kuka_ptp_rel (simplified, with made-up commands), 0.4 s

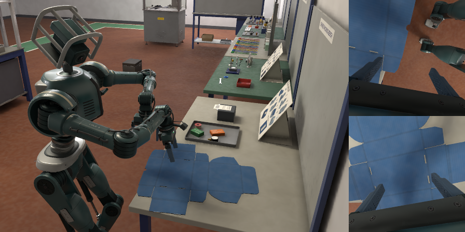R joints 78 15 -86 92 65 -88 77, 488 0 144, 25 1 -97, 0 -100 -1, 110. L joints 78 44 -89 128 80 -89 -6, 328 131 139, -3 -1 -100, -100 0 3, 110. Torso joints 429. Base. Camera 631 -1226 903, -11 90 -42, 99 12 1

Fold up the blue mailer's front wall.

R: PTP_REL {A1 -6.12, A2 -1.63, A3 -2.98, A4 -7.02, A5 -5.89, A6 6.99, A7 -2.13}
L: PTP_REL {A1 -2.15, A2 -1.04, A3 -2.68, A4 2.92, A5 -8.98, A6 1.45, A7 4.59}
L: GRIP(86.9)
